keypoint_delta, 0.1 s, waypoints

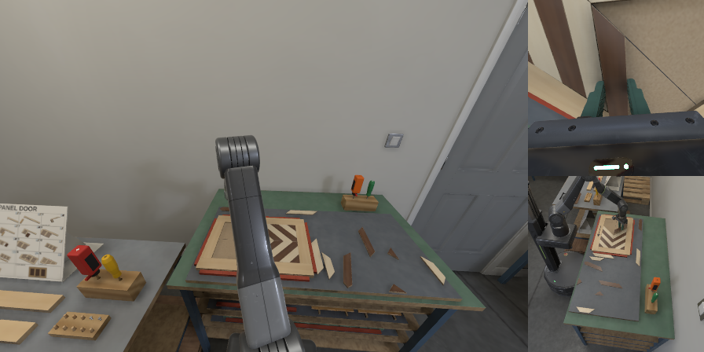R -76 654 673, 1 100 0, -75 1 -66, 30. Base. Camera 1517, 0 47 88, 100 0 0

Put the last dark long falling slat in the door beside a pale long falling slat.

R501499498475501479520500519 B500501500
